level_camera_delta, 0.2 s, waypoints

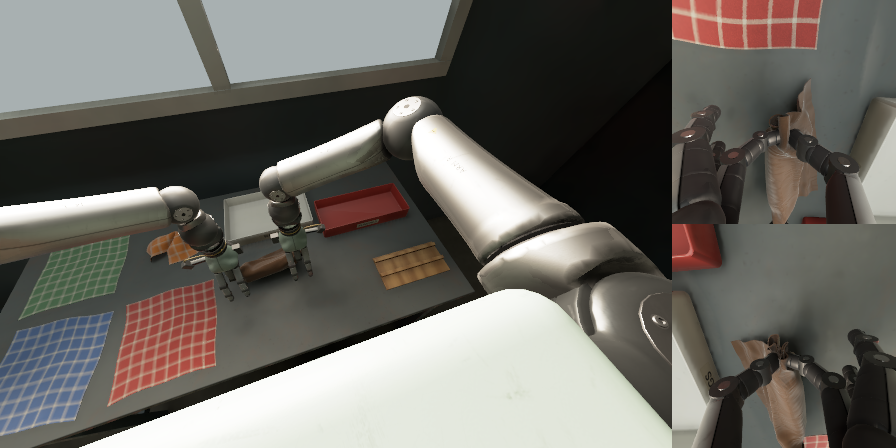R -124 650 351, 0 100 1, 30 1 -95, 0, tips 0 -12 144, 23 78 145, 0 6 145, -23 78 145. L -306 650 288, 1 100 1, -31 -1 95, 1, tips 0 12 143, 23 -78 145, 0 -6 144, -23 -78 145. Base. Head -18 54. Camera 1546, 0 81 59, 100 0 0

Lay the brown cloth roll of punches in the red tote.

R501488499500500500499t500529482i500500500m500459466r500501500 L500488500500500500499t500471482i500500500m500540469r500500499 B500500500
